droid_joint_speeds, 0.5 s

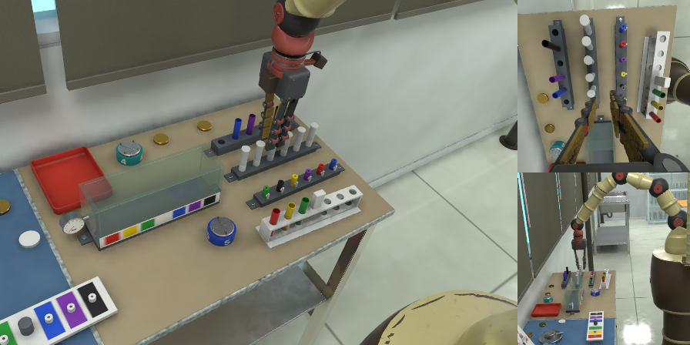R joints 2 30 28 81 -1 40 -100, 656 -18 132, -1 -1 -100, -99 -16 1, 26. Torso joints 262. Camera 0 447 782, 59 -41 -69, -43 -89 16

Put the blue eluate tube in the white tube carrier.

[-0.03, 0.52, -0.25, -0.61, 0.03, 0.35, -0.39, 0.80, 0.000]
